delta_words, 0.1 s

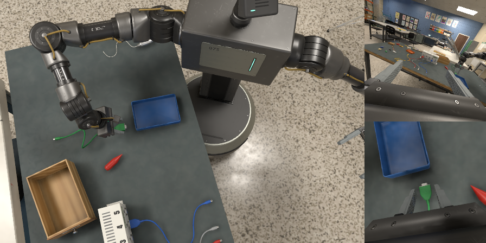R -253 1286 361, 43 90 8, 17 0 -99, 46. L 538 1005 177, -87 7 -49, -49 -9 87, 110. Base. Camera 1320, 0 96 28, 100 0 0

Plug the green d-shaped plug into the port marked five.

R down 14 tipaway 0 L right 0 B500500500
